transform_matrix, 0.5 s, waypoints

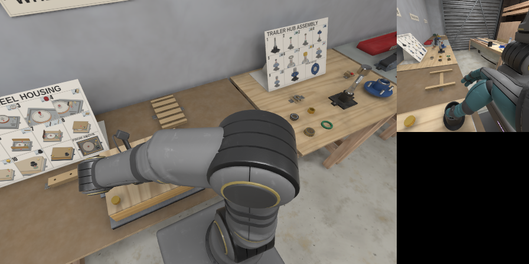R 303 71 1009, 58 -40 -71, -57 -82 -1, 65, tips 13 1 105, 17 78 106, 4 78 105. Base. Camera 8 128 1484, 57 -26 -78, -41 -91 0
matrix: 0.578 -0.574 0.580 0.303 -0.415 -0.819 -0.396 0.071 0.702 -0.012 -0.712 1.009; gripper: 0.065; thumb: 0.013 0.001 0.105; index: 0.017 0.078 0.106; middle: 0.004 0.078 0.105
base: 0.000 0.000 0.000

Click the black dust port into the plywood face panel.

matrix: 0.577 -0.575 0.581 0.304 -0.414 -0.818 -0.399 0.071 0.704 -0.010 -0.710 1.011; thumb: 0.013 0.000 0.105; middle: 0.004 0.079 0.105
